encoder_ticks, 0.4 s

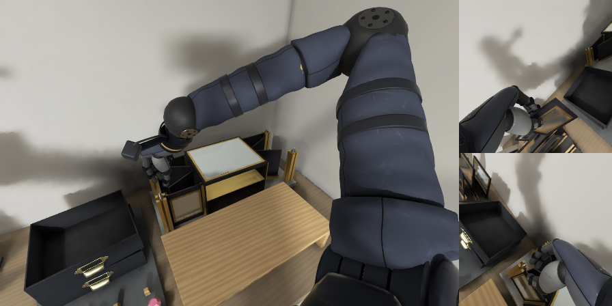R joints -37 135 37 120 81 -43 64, 520 -201 252, 0 0 -100, 99 17 0, 17, tips 15 31 124, 24 63 125, 7 63 125, -10 40 66, -21 39 59. L joints 106 41 -78 76 91 -78 9, 640 208 390, 0 0 -100, -88 47 0, 0, tips 15 -38 125, 24 -53 126, 6 -54 126, -10 -43 56, -22 -42 51. Torso joints 680. Base. Head -43 35. Camera 115 -60 609, 60 -56 -57, -68 -73 0
1626,3583,2472,3411,2975,1557,2773,17,15,31,124,24,63,125,7,63,125,-10,40,66,-21,39,59,3254,2515,1157,2914,3083,1161,2155,0,15,-38,125,24,-53,126,6,-54,126,-10,-43,56,-22,-42,51,680,0,0,2048,1559,2446

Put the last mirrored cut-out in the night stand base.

1629,3580,2471,3413,2976,1556,2771,17,15,31,124,24,63,125,6,64,125,-10,41,65,-21,39,59,3255,2513,1156,2914,3081,1162,2157,0,17,-49,122,23,-47,124,6,-49,124,-11,-42,56,-22,-41,51,680,0,0,1912,1559,2446
